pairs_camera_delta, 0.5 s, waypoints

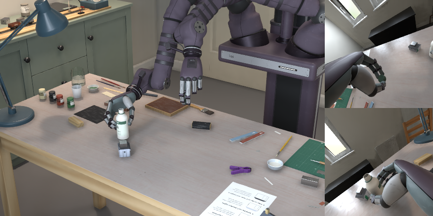R -148 54 1816, 11 78 -62, -99 6 -10, 34, tips 16 15 139, 20 64 141, 4 64 141, -13 60 135, -27 60 121. L 85 -30 1769, 2 90 43, 13 -43 89, 14, tips 15 -28 139, 23 -58 140, 5 -57 140, -9 -36 58, -23 -36 52. Camera 889, -2 -90 -43

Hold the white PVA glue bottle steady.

R: position x=+114 y=-7 z=+11 rotation rx=-0.3 ry=-10.8 rz=-5.5 grip=-15 thumb thumb_x=+1 thumb_y=+29 thumb_z=-7 index index_x=-1 index_y=-18 index_z=-6 middle middle_x=+0 middle_y=-12 middle_z=-4 ring ring_x=+1 ring_y=-2 ring_z=+0 | L: position x=+0 y=+0 z=+0 grip=-14 thumb thumb_x=+2 thumb_y=-28 thumb_z=-11 index index_x=-3 index_y=+18 index_z=-7 middle middle_x=+1 middle_y=+15 middle_z=-7 ring ring_x=+0 ring_y=+0 ring_z=+0 little little_x=+0 little_y=+0 little_z=+0
